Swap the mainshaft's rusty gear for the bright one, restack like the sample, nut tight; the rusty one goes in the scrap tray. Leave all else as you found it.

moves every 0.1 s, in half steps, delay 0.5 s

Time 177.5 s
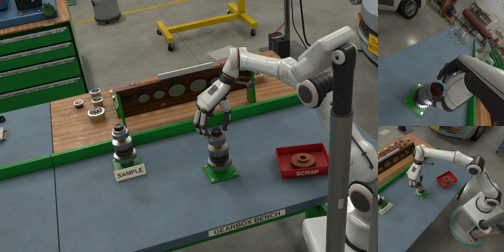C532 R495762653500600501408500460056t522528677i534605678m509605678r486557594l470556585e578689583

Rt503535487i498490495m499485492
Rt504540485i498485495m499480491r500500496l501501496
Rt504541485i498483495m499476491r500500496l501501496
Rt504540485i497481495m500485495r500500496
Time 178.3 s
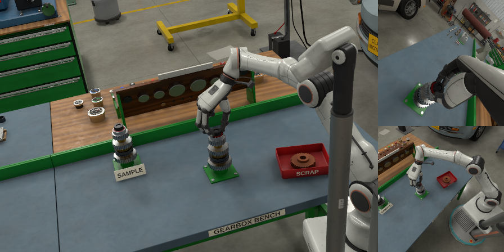C532 R496762653500600500408500460029t522541676i534591677m508591676r486557589l470556580e578689583

R499498496500536500500
R499496496502546500500
R499496496502548501500r500502498l500501498
R500496498502548501500
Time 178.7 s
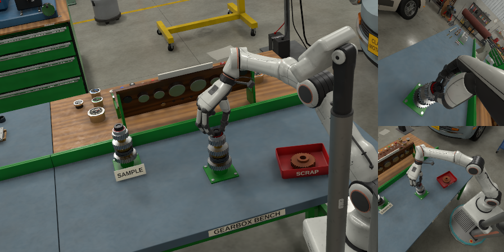C532 R496762653500600500408500460029t521540676i533591677m509590676r487558584l470558576e578689583

R498496499502550501500
R498496499502550501500t506541484r499502499
R498496499502550501500
R498496499502550500500
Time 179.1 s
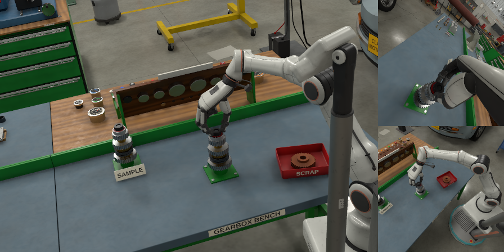C532 R496762653501600499401501485029t520540676i533590677m509591676r486558581l469559574e581684578

R498496500502550500500
R498496500502550500500
R500496502502548500500t511541485
R500496502504538501500
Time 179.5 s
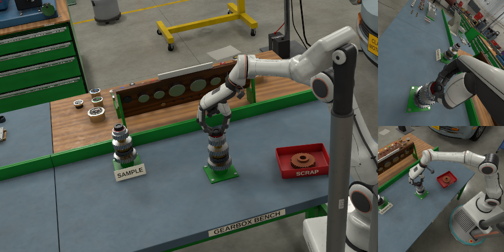C532 R496762653500600499402500522029t520540676i534590677m509591676r486561579l469560572e585677569

R500496502504526501500
R502498500500496500500
Rt514541485i497485495m498484494
hold
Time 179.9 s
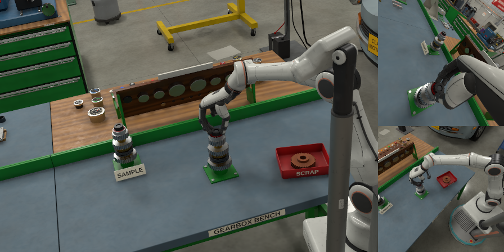C532 R496762653500600498416501555029t516540676i534589677m509592677r485561579l469560572e587673561

hold
Rt513541485i497483495
hold
R500498502500512500500
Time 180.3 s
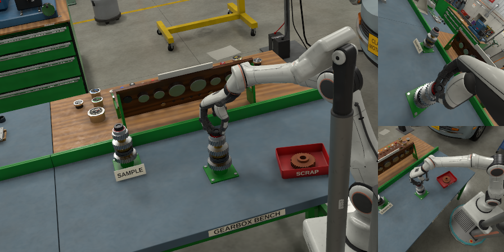C532 R496762653500600499421500562029t517540676i534589677m509592677r485561579l469560572e588672558

R501498504502524500500t514539485i497484494m500486494
R499498504502530500500
R499496506502530500500t515538486m500487495
R501496506502520500500
Rt518539486i496485495
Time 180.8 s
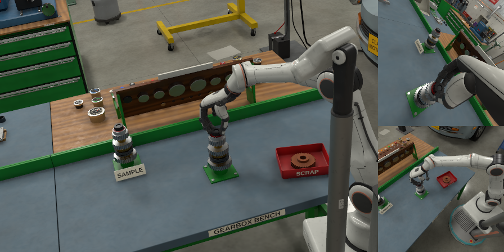C532 R496762653500600499421500562029t518541676i534590677m508591677r485561579l469560572e588672559

hold
Rt520539486
hold
R500498502500504500500
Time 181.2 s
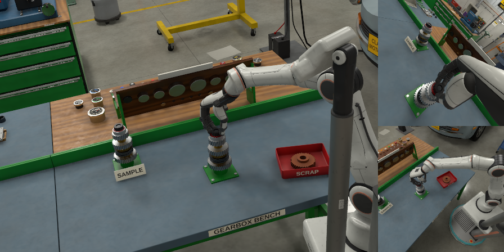C532 R496762653500600499434500575028t515540676i535589676m508591676r485561579l469560572e588671557

R502498500t516529491i497489496m500490496
R502498500500504500500t506510498i499496499m500496499
Rt500499500i500501500m500501500
Rt500499500
Rt501499500i500502500m500502500
Rt502499500i500502500m500502500
Rt503494500i500507500m500506500r500499502l500499502
